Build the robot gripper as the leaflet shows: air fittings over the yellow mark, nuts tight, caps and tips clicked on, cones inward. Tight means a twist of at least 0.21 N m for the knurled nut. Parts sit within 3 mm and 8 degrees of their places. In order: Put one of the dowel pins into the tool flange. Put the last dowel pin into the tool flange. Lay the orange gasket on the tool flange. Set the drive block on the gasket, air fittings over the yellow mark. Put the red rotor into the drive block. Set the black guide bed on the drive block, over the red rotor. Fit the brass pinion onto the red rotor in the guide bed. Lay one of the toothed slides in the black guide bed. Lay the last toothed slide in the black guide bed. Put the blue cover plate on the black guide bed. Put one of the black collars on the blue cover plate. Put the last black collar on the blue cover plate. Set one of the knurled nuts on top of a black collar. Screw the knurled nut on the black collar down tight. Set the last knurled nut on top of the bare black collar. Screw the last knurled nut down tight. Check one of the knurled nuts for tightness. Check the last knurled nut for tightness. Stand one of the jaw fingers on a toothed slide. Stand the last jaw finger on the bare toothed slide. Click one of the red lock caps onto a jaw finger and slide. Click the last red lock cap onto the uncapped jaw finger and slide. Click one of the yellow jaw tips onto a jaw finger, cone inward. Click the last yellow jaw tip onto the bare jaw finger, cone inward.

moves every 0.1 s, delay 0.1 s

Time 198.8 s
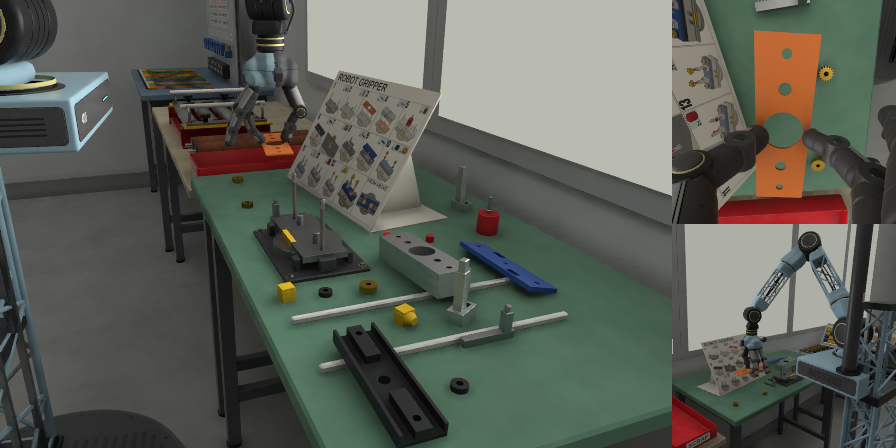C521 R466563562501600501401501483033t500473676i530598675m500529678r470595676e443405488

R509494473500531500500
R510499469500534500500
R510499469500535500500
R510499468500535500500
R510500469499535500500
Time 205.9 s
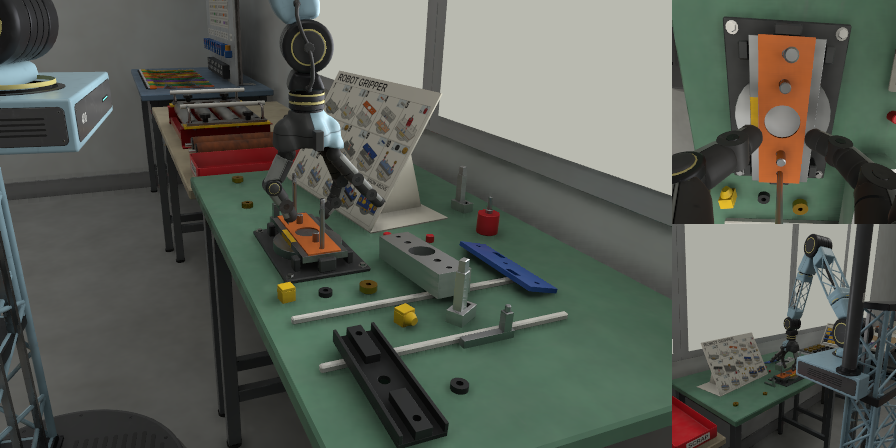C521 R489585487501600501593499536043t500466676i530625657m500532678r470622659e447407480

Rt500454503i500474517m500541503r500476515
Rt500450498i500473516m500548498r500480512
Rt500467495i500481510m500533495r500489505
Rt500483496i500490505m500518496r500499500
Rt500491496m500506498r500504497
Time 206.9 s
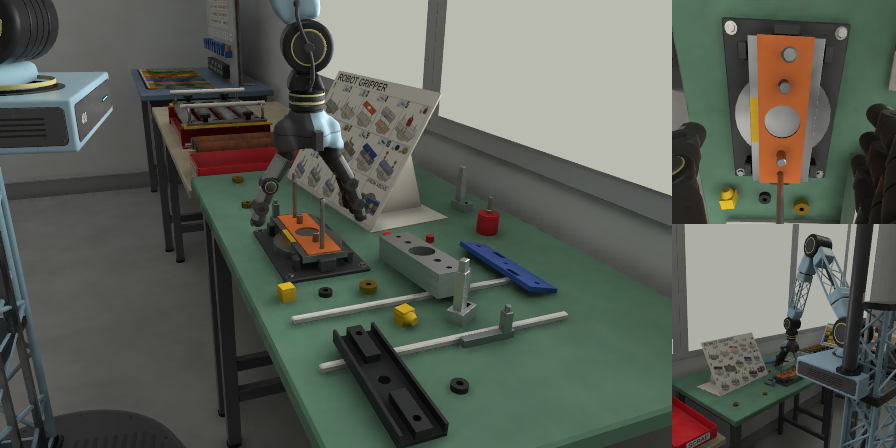C521 R489585487501600501594499534153t500410676i530587678m500587678r470586680e447407480

R512499494500522500500t500510500i500490500m500490500r500492499
R516499493500528500500t500509500i500490500m500490500r500491500
R518500492499532500500t500507500i500490500m500490500r500490500
R518500491499534500500t500506500i500490500m500490500r500489500
R518499492499533500500t500506500i500489500m500489500r500489500
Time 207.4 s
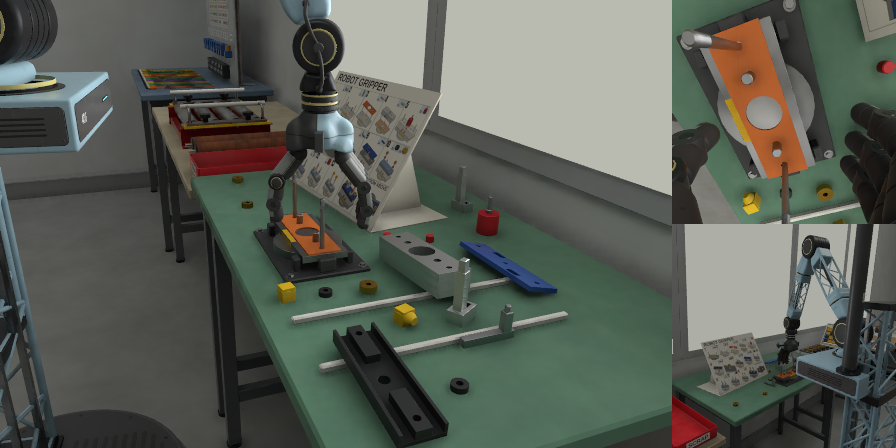C521 R496585483501600500599499487122t500425676i530570679m500570678r470570678e449410485

R518499492499533499500t500507500i500489500m500489500r500489500
R518499492499533499500t500508500i500490500m500489500r500489500
R519500492500533499500t500509500i500490500m500489500r500489500
R518499491500533499500t500509500i500489500m500489500r500489500
R518499490499533499500t500510500i500496500m500495500r500495500
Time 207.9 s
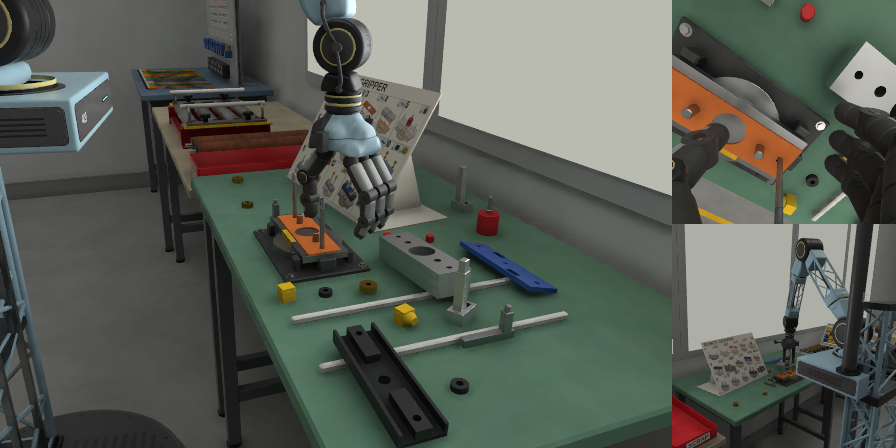C521 R506584479501600499574499433095t500435677i530554679m500553678r470553678e452413492

R518499492499533499500t500510500i500496500m500495500r500495500
R518500492499533499500t500510500i500496500
R519500491499533498500t500510500
R518500491499533499500t500501499m500497499r500497499
R518499492499533499500t500499500m500499500r500499500
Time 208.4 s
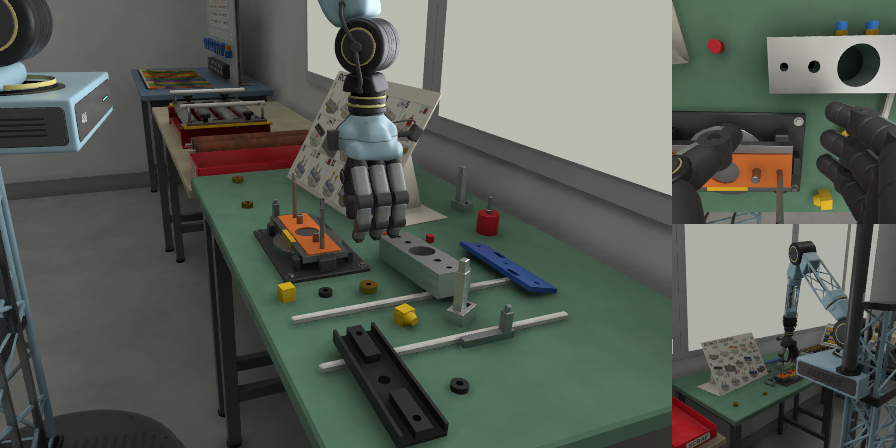C521 R514584475502600498528497404077t500447677i530547679m500547678r470547678e455417499

R518499492499533498500t500501499
R518500492500533498500i500499499
R518500491500533498500t500507499i500497499m500497500r500497500
R518500491499533498500t500502500i500501500m500501500r500501500
R518499492499533498500t500501500i500501500m500501500r500501500
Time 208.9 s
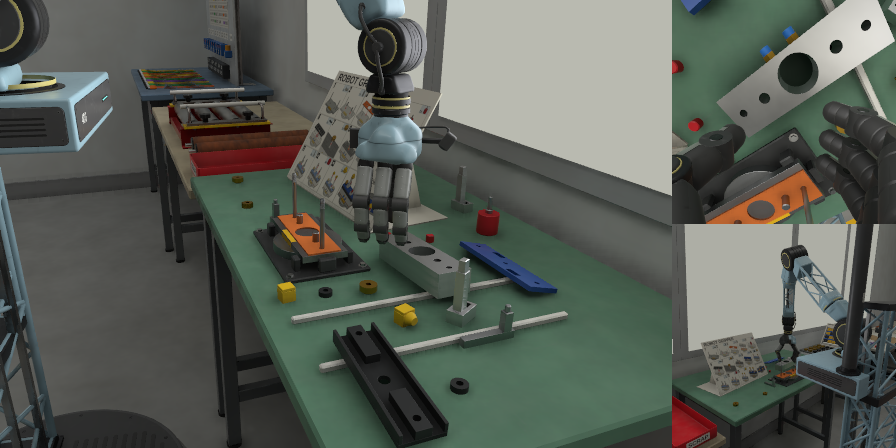C521 R525584469502600496462497408071t500451676i530545678m500545678r470545678e461425510

R518499492500533498500
R518500490500533498500
R518500491499532498500
R515502493499528498500
R512504495500522499500
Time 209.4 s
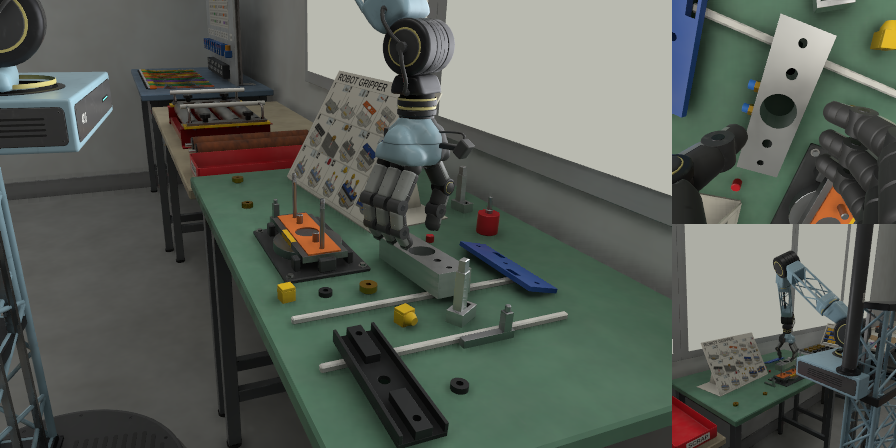C521 R534584465502600494416499445072t500451676i530546678m500546678r470546678e465434518

R507505496500514499500
R503504498500506499500
R500502500
hold
hold
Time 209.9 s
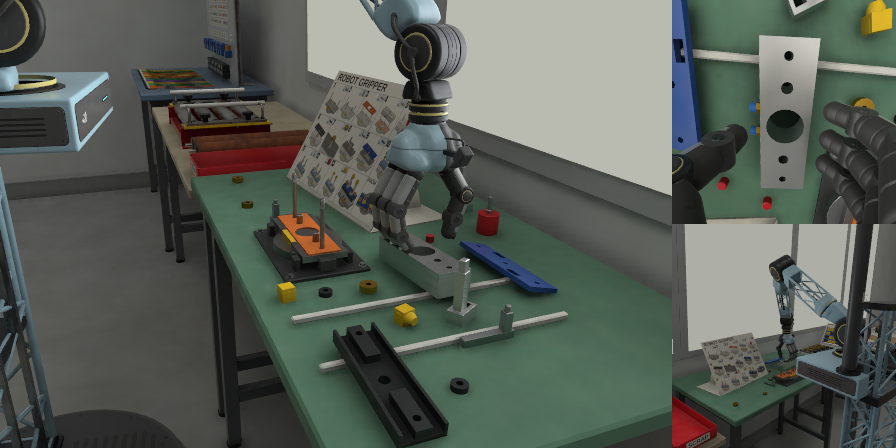C521 R537585464502600494408500461072t500451676i530546678m500546678r470546678e467437519

hold
R500502500
R500506499
R500512499
R500516499
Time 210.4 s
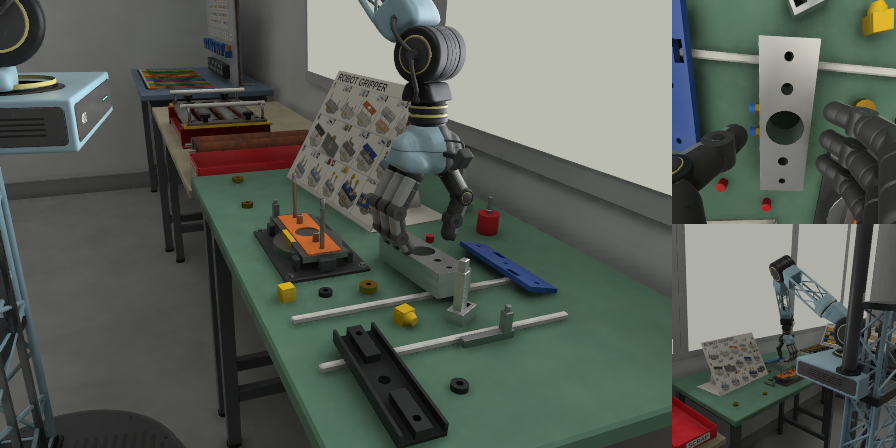C521 R537587464502600494408500461072t500451676i530546678m500546678r470546678e468439519

R500516499
R500513499
R499509500
R499505500
hold
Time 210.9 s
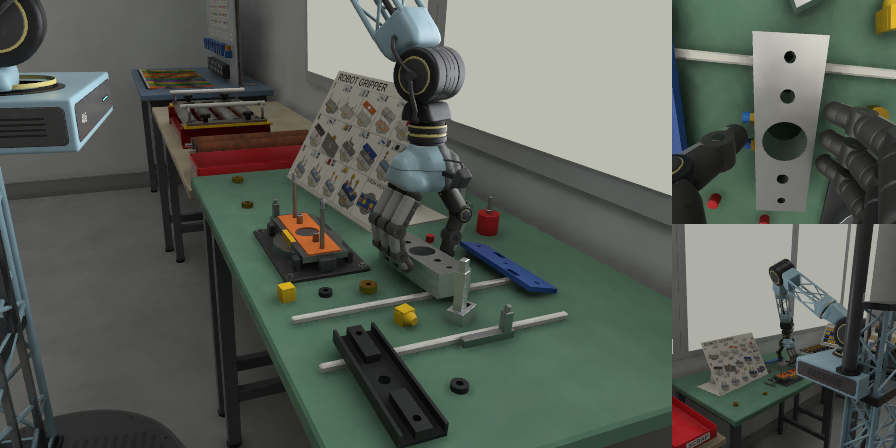C521 R537594464502600494408500460072t500451676i530546678m500546678r470546678e471442518

R500500500
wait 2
Rt500504500i500497500m500496500r500496500
Rt500505500i500495500m500495500r500495500
Ri500495500m500495500r500495500
Rt500505500i500495500m500495500r500495500
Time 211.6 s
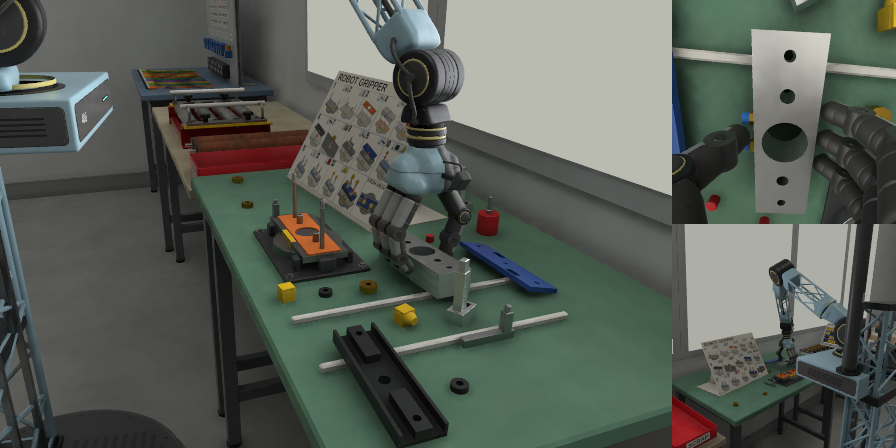C521 R537594464502600494408500461064t500455676i530542678m500542678r470542678e471442518

Rt500505500i500495500m500495500r500495500
Rt500505500i500495500m500495500r500495500
Rt500505500i500495500m500495500r500495500
Rt500505500i500501500m500500499r500500499
Ri500498499m500497499r500497499
Rt500514496i500492498m500492498r500491498
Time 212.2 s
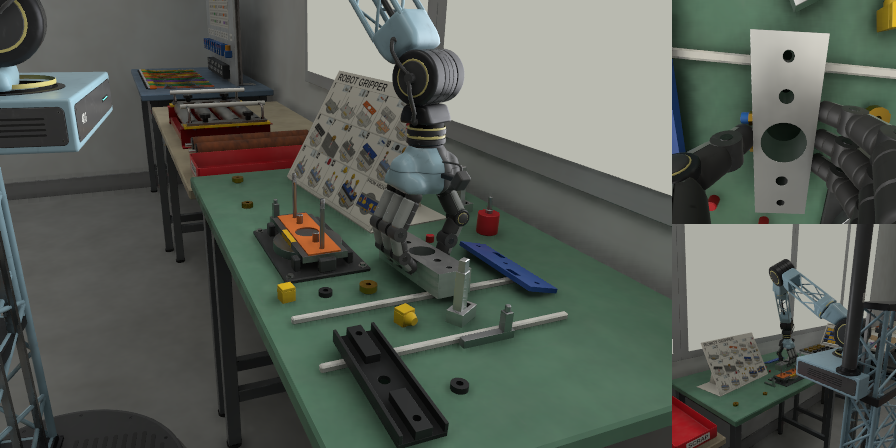C521 R537594463502600494408500461054t500461676i530538678m500538678r470538678e471442518

Rt500523493i500486497m500486497r500485497
Rt500525492i500485497m500485497r500485497
Rt500525492i500485497m500484497r500484497
Ri500485497
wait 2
R500498500
R500497500
R500490500
R500478500
R500464500
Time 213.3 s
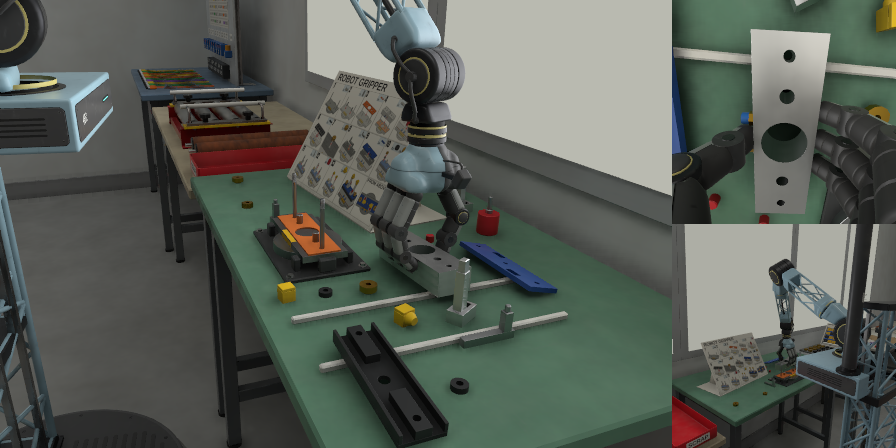C521 R537591464502600494408500461052t500462675i530537678m500537678r470537678e470440518

R499449500
R500442500500499500500
R499440500
R496449502500495500500
R490460505500488501500
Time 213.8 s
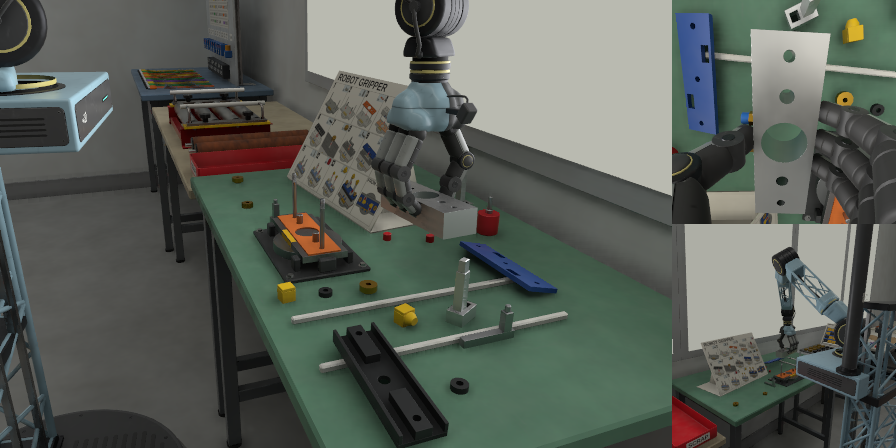C521 R536565464503600494409500458052t500462675i530537678m500537678r470537678e457425519

R483474508500479502500
R477486511500472502500
R473495513500468502500
R471497514500466503500
R472497513501466502500
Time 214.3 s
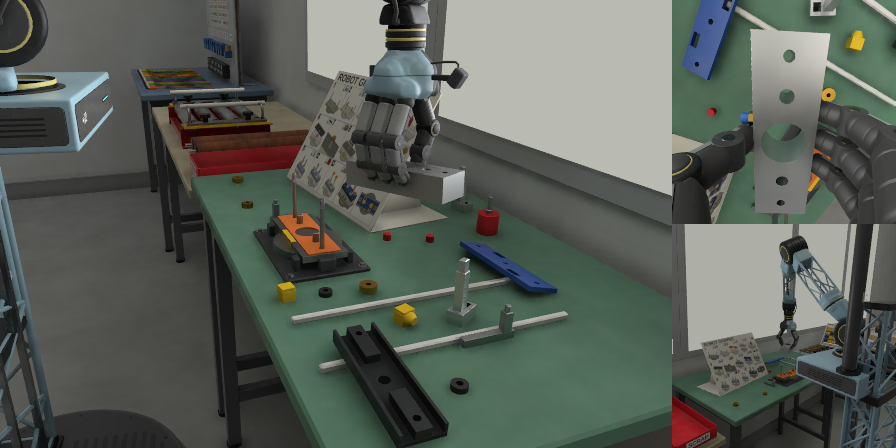C521 R524559470502600495441498419052t500462675i530537678m500537678r470537678e446413514

R472497513501466502500
R473497512501466502500
R477496511500466502500
R482496509500466502500
R486497507500466502500
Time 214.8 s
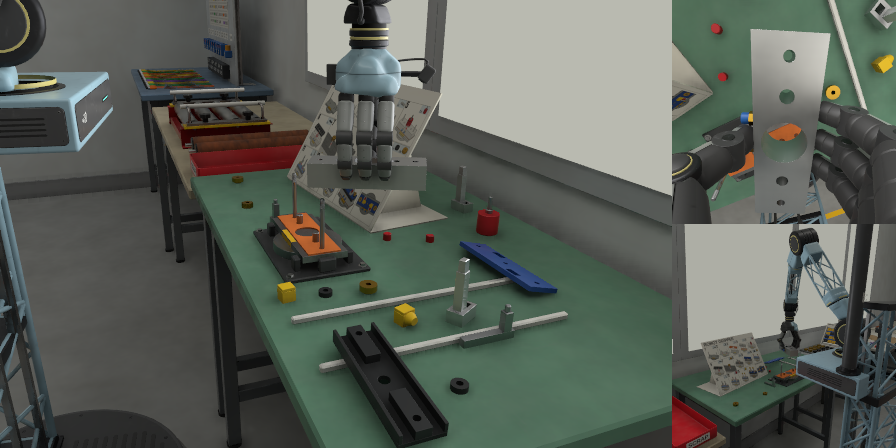C521 R513559475502600497493497400052t500462675i530537678m500537678r470537678e439405508

R489497505501466501500
R490497505501466501500
R490496504500466501500
R490496504500466501500
R489497505500466501500
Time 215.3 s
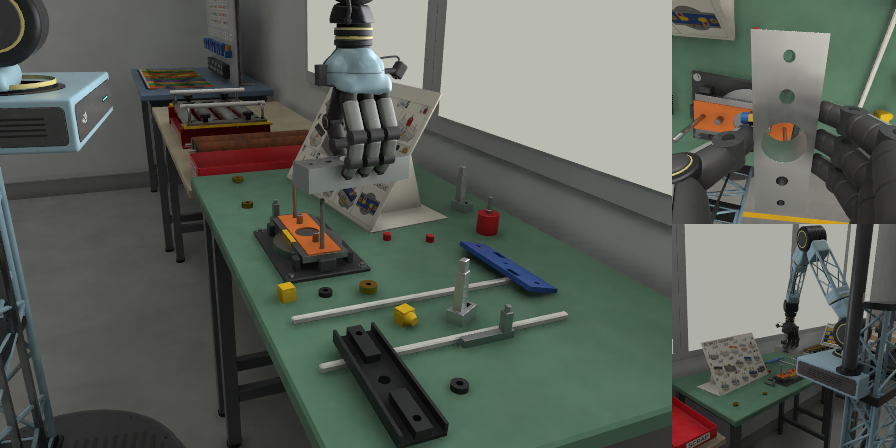C521 R507559479501600498559497419052t500462675i530537678m500537678r470537678e434400498

R488497505501466501500
R486496507501466501500
R483496508501466501500
R481497509500466501500
R481497508500466501500
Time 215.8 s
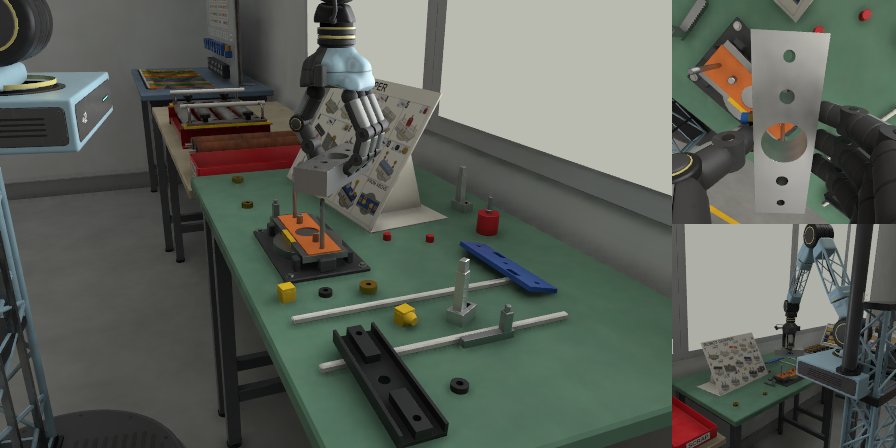C521 R500559482501600499593499464052t500462675i530537678m500537678r470537678e431398493

R481497509501466501500
R481497509501466501500
R482497508501469501500
R485499507501474501500
R490500505501481500500
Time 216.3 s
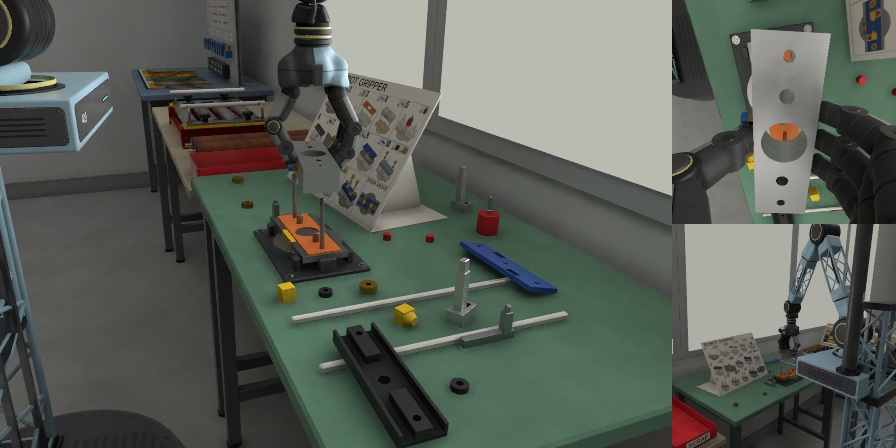C521 R490559487500600500596500527052t500462675i530537678m500537678r470537678e425394487

R494501502500490500500
R497499501500497500500
hold
R500497500
R500497499500500500500
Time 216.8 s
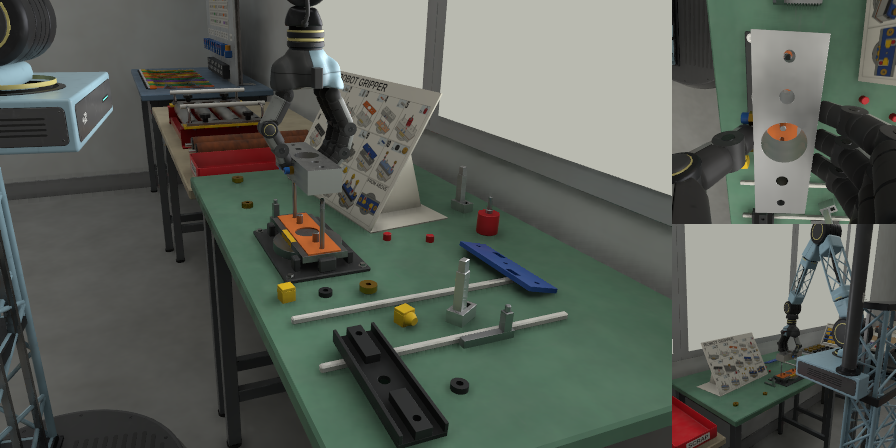C521 R488560488500600500593500536052t500462675i530537678m500537678r470537678e425394486

hold
R500498500
R500500500
R500502499
R500502498500500499500
R500501499
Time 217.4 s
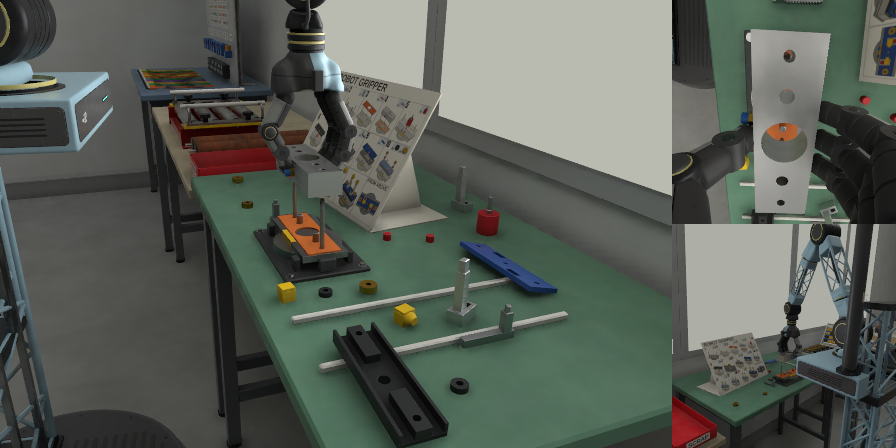C521 R488562487500600500593500536052t500462675i530537678m500537678r470537678e426395486

R500502500
R500503500
R500503500
R499502500
R499503500
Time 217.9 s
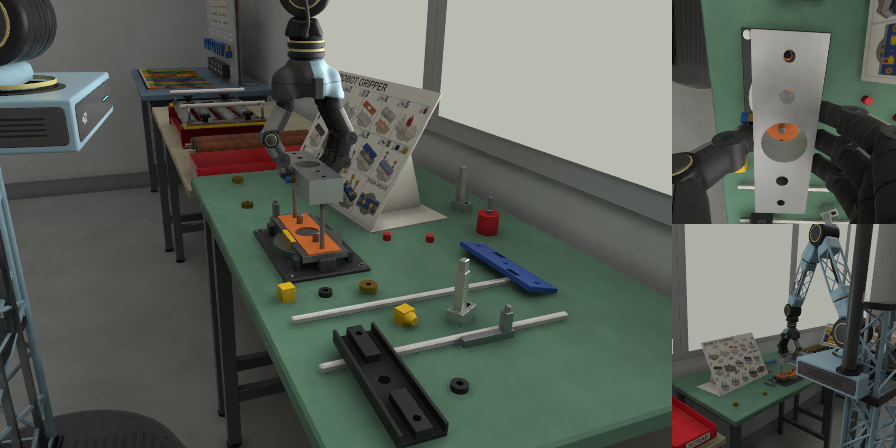C521 R489565487501600500593499536052t500462675i530537678m500537678r470537678e429396486

R499503500
R500503500
R500502500
R500503500
R499503500
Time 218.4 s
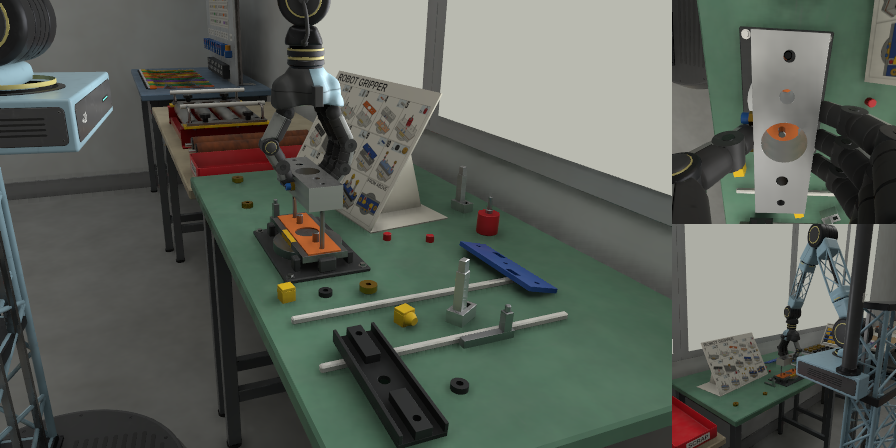C521 R489568487501600500593499536052t500462675i530537678m500537678r470537678e432398486

R499503500
R499502500
R500502500
R500501500
hold
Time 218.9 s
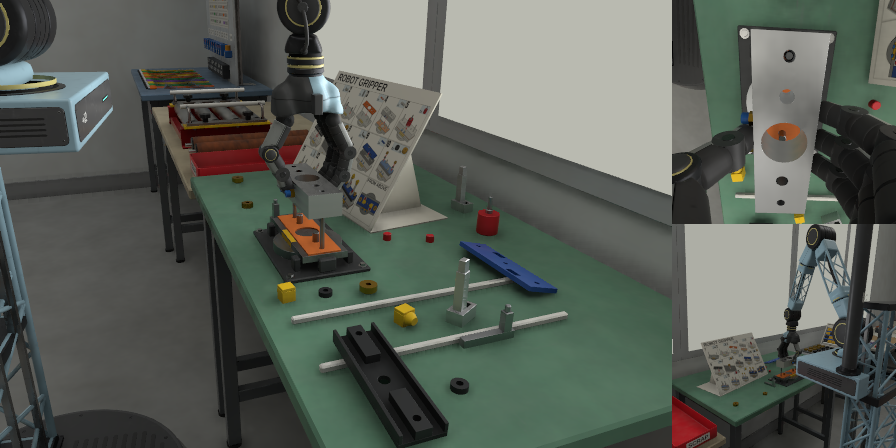C521 R489571487501600500593499536052t500462675i530537678m500537678r470537678e434399486

hold
hold
hold
R500499500
R500501500
R500505500
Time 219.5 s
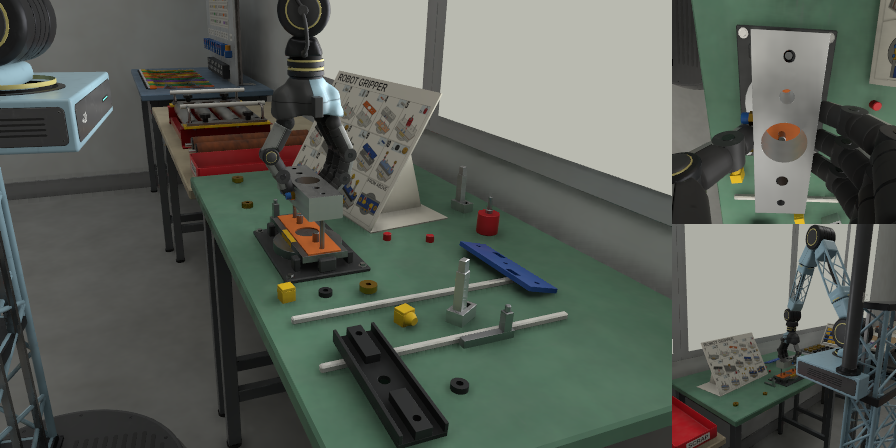C521 R489572487501600500593499536052t500462675i530537678m500537678r470537678e435400486

R499510500
R499514500
R500516499
R500516499
R500515500
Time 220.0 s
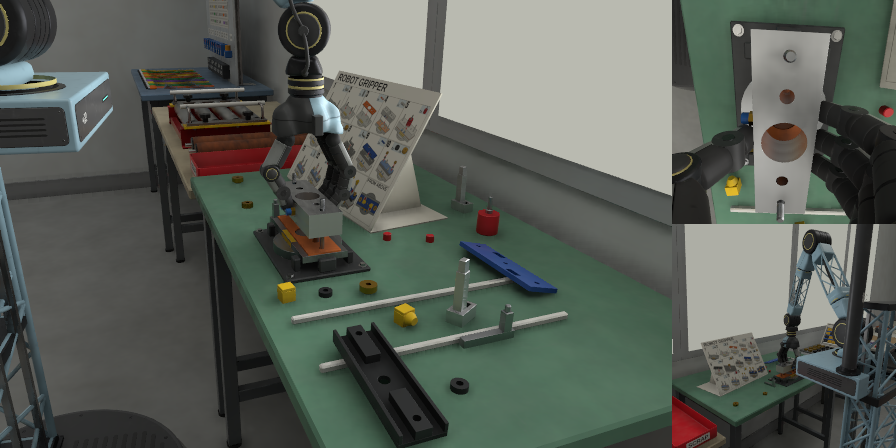C521 R489580487501600500593499536052t500462675i530537678m500537678r470537678e441403486

R499512500
R500508500
R499503500
R500499500
hold
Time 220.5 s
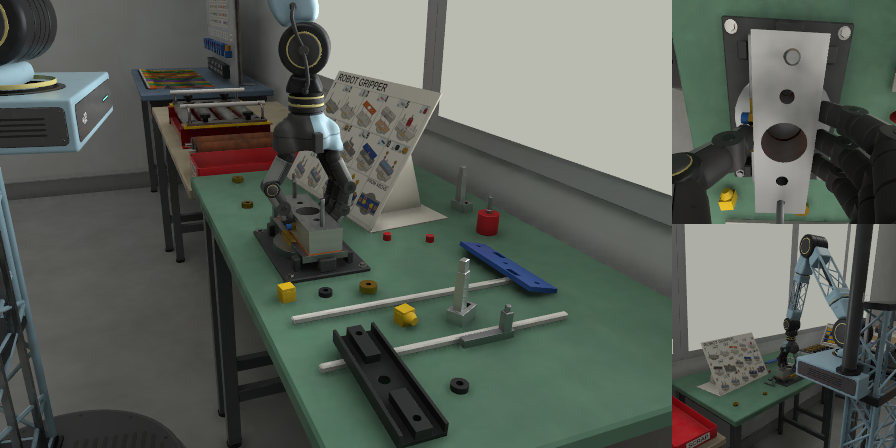C521 R489586487501600500593499536052t500462675i530537678m500537678r470537678e447408486

hold
R500501500t500513497i500493499m500492499r500492499
Rt500501500i500499500m500499500r500499500
R499501500t500499500i500501500m500501500r500501500
hold
Rt500500499i500501500m500501500r500501500
R499500500t500499500i500501500m500501500r500501500
R500497500t500495500i500505500m500505500r500505500
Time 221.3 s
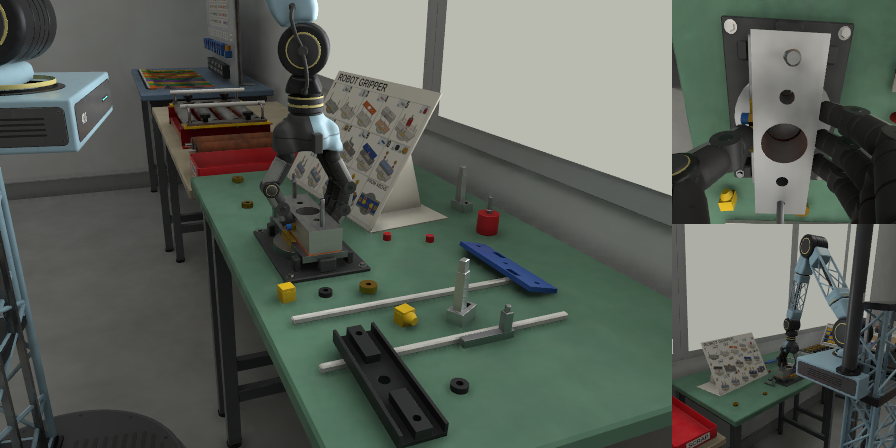C521 R489586487501600500593499536057t500459675i530539678m500539678r470539678e447408486

R500492500t500494501i500506500m500506500r500506500
R500483500i500504500m500504500r500504500
R500477500t500498500i500501500m500501500r500501500
R499479500
R500486499
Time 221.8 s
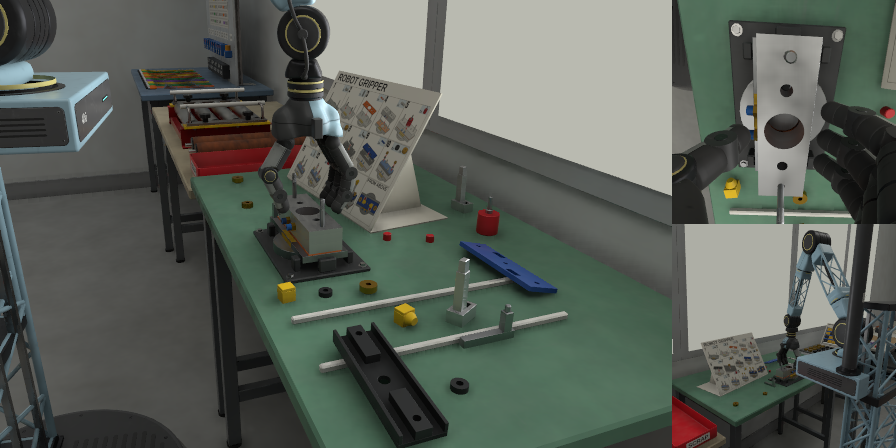C521 R488578487501600500593499536067t500454676i530544678m500544678r470544678e440403486

R500494499
R501497500
hold
hold
hold
Rt500493503i500512502m500506502r500511502
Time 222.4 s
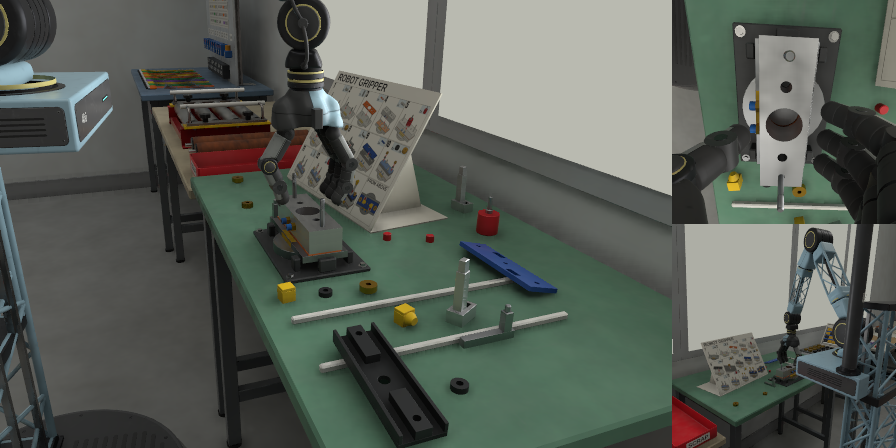C521 R489576487501600500593499536066t500454676i530544678m500544678r470544678e439402486

Rt500478505i500537501m500522504r500534501
Rt500463503i500555494m500536502r500565488
Rt500461498i500557484m500536498r500561481
Rt500476497i500544478m500525496
Rt500487496i500523486r500517489
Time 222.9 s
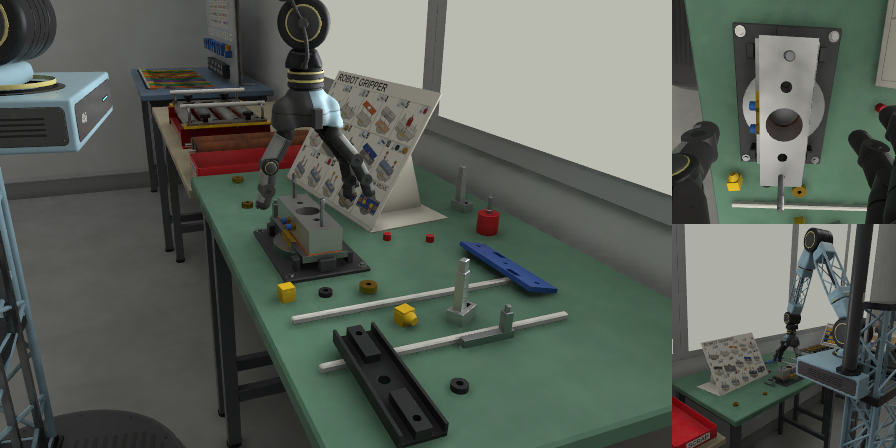C521 R489576487501600500593499536150t500413678i530612667m500586680r470614665e439402486

Rt500493497i500512490r500509493
Rt500496498r500507494
Rt500499499m500499500
R502500500t500504500m500495500
R506500500500501500500t500508500m500492500
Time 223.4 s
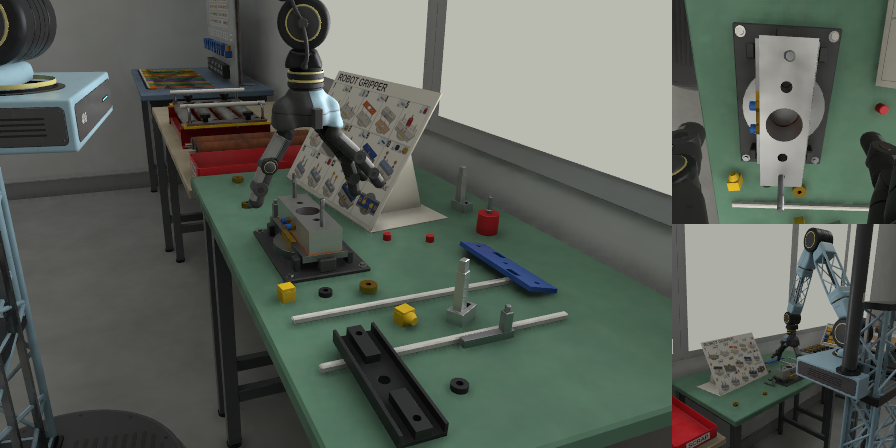C521 R489576487501600500593499536153t500410676i530619662m500588679r470624657e439402486

R513500499500503500500t500510499m500491499
R520500499500505500500t500510499m500490499
R527500500500507500500t500509499m500490499
R531500500500508500500t500507500m500490500
R536500500500509500500t500506500m500490500
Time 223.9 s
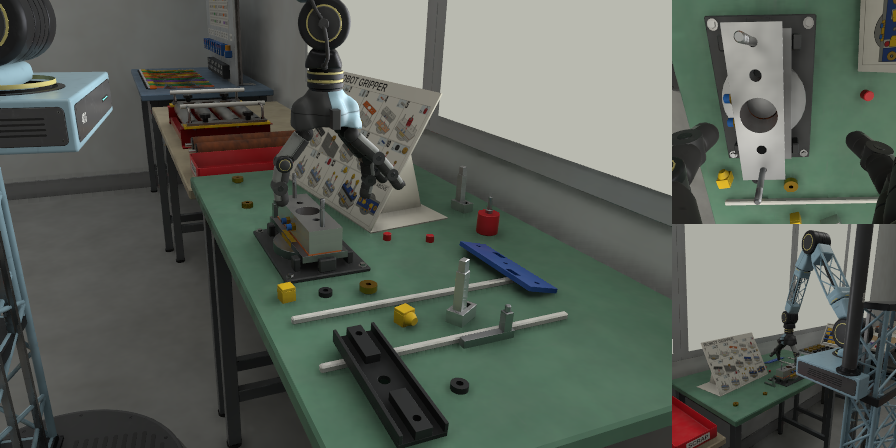C521 R500576487501600500596499526124t500424676i530619662m500571678r470625657e443405487

R538499499500510500500t500507500m500489500
R539500499500510500500t500507500m500489500
R540500499500510499500t500508500m500489500
R540500499500510499500t500508500m500489500
R539500500500510500500t500508500m500489500
